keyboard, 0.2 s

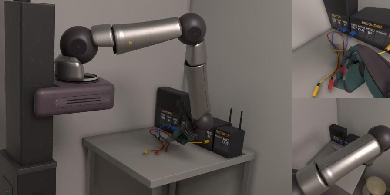R 124 503 1472, -67 69 26, 39 3 92, 14, tips 18 26 106, 17 68 108, 6 43 74, -10 40 66, -22 40 59. Base. Camera 556, 2 22 98, 100 -7 0

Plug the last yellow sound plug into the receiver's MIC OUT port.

> a9 f3 s1 q8 l1 x1
